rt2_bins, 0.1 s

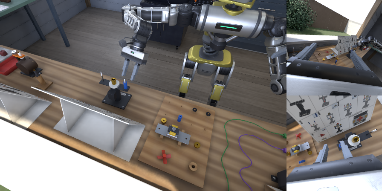R 464 -397 215, 54 -16 -82, -29 -96 0, 40. L 404 177 364, 66 -75 -7, -74 -66 10, 110. Base. Camera 952 -175 716, -61 -19 -77, -30 95 0

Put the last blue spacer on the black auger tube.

0 131 146 124 128 130 136 163 128 128 128 128 128 128 0 128 128 128
